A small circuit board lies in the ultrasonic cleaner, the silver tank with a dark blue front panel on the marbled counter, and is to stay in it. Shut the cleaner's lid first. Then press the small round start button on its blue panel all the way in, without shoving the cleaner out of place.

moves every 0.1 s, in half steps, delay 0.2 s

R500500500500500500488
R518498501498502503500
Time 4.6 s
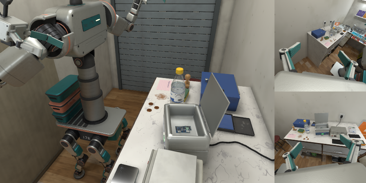C531 R429548407589544488495483402144e331593422 L535540637531539413406499466144e477590690

R543496502494502506476
R579494504488506512500
R610492506484508516486e545408411
R629490506482510519500e571384391
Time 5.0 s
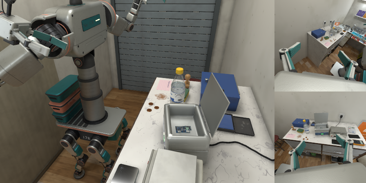C531 R437547407587548485494479402116e333588418 L535540637531539413406499466144e477590690

R638490506480508518487e597372390
R639490507480510518500e620366394
R641490508480510518486e646374400
R641490508480510518500
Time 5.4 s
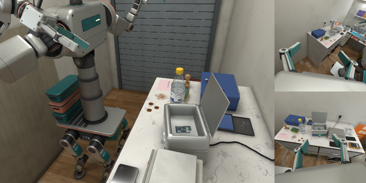C531 R457546408580555476493469405096e347568400 L535540637531539413406499466144e477590690

R644492507479510520487
R642494506479510520500
R642494506479510520487
R640494505479510520500
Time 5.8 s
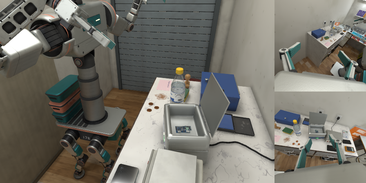C531 R483545410571561464492456410067e377550388 L535540637531539413406499466144e477590690

R641496504479510520487e679430511
R641498504479510520500e661426526
R640498503477512519500e639414539
R639500500477512519500e626404555
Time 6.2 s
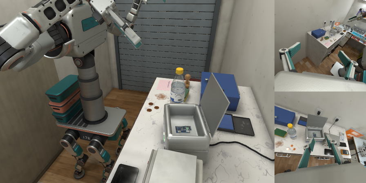C531 R503544411562564455494447415047e407539388 L535540637531539413406499466144e477590690

R640502498477510519500e616400567
R639506495479510520500e611404579
R637508494480510518500e612410590
R637514492480510518500e615422601
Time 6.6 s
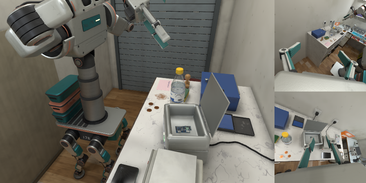C531 R530546412550565442496435424047e428523399 L535540637531539413406499466144e477590690

R636518489478510517500e618446608
R635526484478508517500
R632536480478508517500
R626550471480508518500
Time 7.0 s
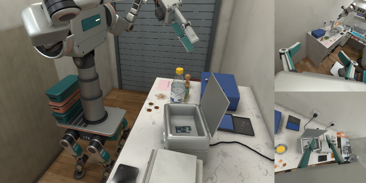C531 R552549410539562432500426432047e448513417 L535540637531539413406499466144e477590690

R616564464479508520500
R598580455479508520500
R577596448477508519500
R551598444481508517500
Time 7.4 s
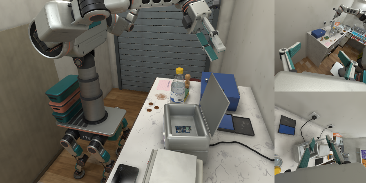C531 R569558406529559425505420440047e468521435 L535540637531539413406499466144e477590690

R527588449483506513500
R511564460488504509500
R502540473492502507500
R498520483
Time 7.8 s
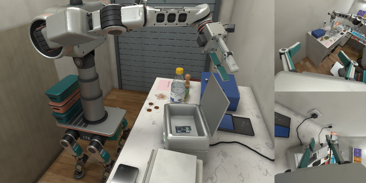C531 R576573398521554418510416447047e479536445 L535540637531539413406499466144e477590690

hold
hold
hold
hold
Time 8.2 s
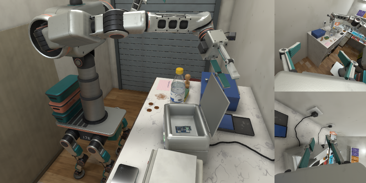C531 R576576396520552417511415449047e479538446 L535540637531539413406499466144e477590690

R497508485
R495514469
R492522454500502500500
R488524449
R484520456
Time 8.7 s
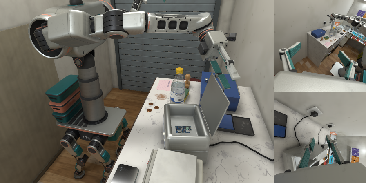C531 R576577394519552417511415449047e479539444 L535540637531539413406499466144e477590690

R478516466498502499500
R467504481498512496500
R456494493497522494500
R449488500497530494500
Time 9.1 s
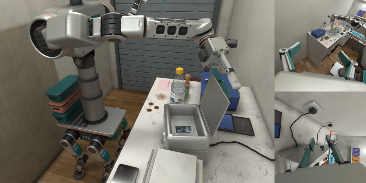C531 R572580386518552416509414449047e477540439 L535540637531539413406499466144e477590690

R446488506497534494500
R450492506499532495500
R458494505500530493487
R467496504500526493500
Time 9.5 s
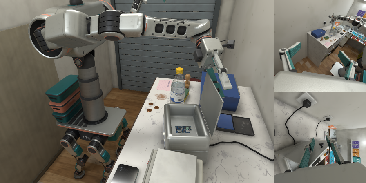C531 R564579386505550414497414450047e477537440 L535540637531539413406499466144e477590690

R475498504500522496500
R483500502499516497500
hold
hold
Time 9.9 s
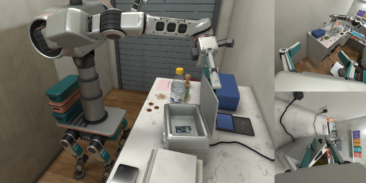C531 R559578387496550413488414451034e478538443 L535540637531539413406499466144e477590690

R498500499500502500478
R500500500
hold
hold
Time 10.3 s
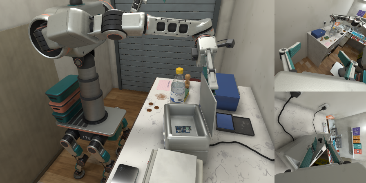C531 R559578387494550413487414451017e479539444 L535540637531539413406499466144e477590690

hold
R500500500500500500493
R500500500500500500504
hold
